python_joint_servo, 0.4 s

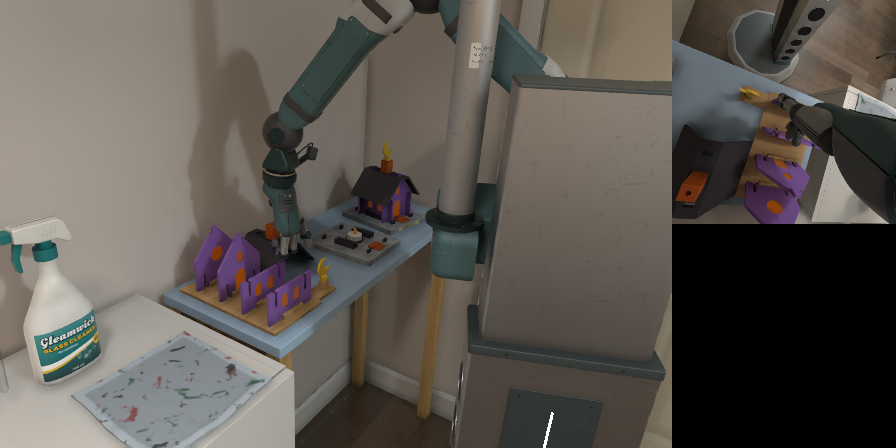R joints -87 40 102 32 -136, 125 527 118, 45 48 -75, -58 -48 -65, 0, tips 65 96 80, 22 65 97, 5 68 102. Torso joints 690. Base. Camera -836 202 582, 90 18 -40, 21 -98 2
arm.servo_j([-1.513, 0.703, 1.783, 0.559, -2.375])
arm.gripper.move(0.000)
arm.move_thumb(0.065, 0.096, 0.080)
arm.move_index(0.022, 0.065, 0.097)
arm.move_middle(0.005, 0.068, 0.102)
torso.move(0.690)
base.move(0.000, 0.000, 0.000)

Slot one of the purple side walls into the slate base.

arm.servo_j([-1.576, 0.728, 1.699, 0.697, -2.766])
arm.move_thumb(0.064, 0.095, 0.080)
arm.move_index(0.022, 0.066, 0.097)
